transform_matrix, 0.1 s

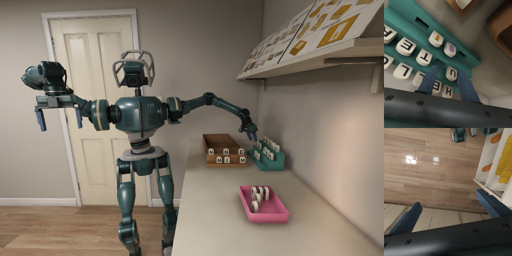R 372 -303 1187, 0 0 -100, 0 100 0, 110. L 165 753 960, -3 43 -90, -99 -13 -3, 41. Base. Camera 1163 -29 1315, -93 30 -21, 32 95 -2
right matrix: -1.000 -0.001 0.000 0.372 -0.001 1.000 0.001 -0.303 0.000 0.001 -1.000 1.187; gripper: 0.110
left matrix: 0.127 -0.992 -0.029 0.165 -0.892 -0.127 0.434 0.753 -0.434 -0.029 -0.900 0.960; gripper: 0.041
base: 0.000 0.000 0.000

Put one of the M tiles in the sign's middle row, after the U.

right matrix: -1.000 -0.001 0.000 0.372 -0.001 1.000 0.002 -0.303 0.000 0.002 -1.000 1.187
left matrix: 0.377 -0.917 -0.127 0.193 -0.834 -0.396 0.384 0.716 -0.403 -0.039 -0.914 0.957
